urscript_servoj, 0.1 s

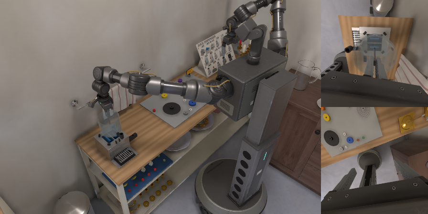R joints 149 29 -121 133 -55 38 -169, 373 -199 1177, 0 0 -100, 0 -100 0, 110. L joints 118 58 -136 50 -83 25 -16, 482 690 1033, 0 -1 -100, 100 -6 0, 8. Torso joints 758. Base. Camera -644 1080 2094, 62 -42 -66, -59 -81 -4
servoj([2.6035, 0.4980, -2.1158, 2.3141, -0.9673, 0.6598, -2.9418]) # right
rq_move(0) # right
servoj([2.0596, 1.0150, -2.3725, 0.8754, -1.4463, 0.4400, -0.2720]) # left
rq_move(238) # left
set_torso([0.758])
set_base([0.000, 0.000, 0.0000])

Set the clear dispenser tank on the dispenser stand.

servoj([2.6041, 0.4991, -2.1158, 2.3156, -0.9673, 0.6597, -2.9412]) # right
servoj([2.0333, 0.9983, -2.3999, 0.7969, -1.4367, 0.4774, -0.3330]) # left
rq_move(254) # left
set_base([0.000, 0.000, -0.0002])
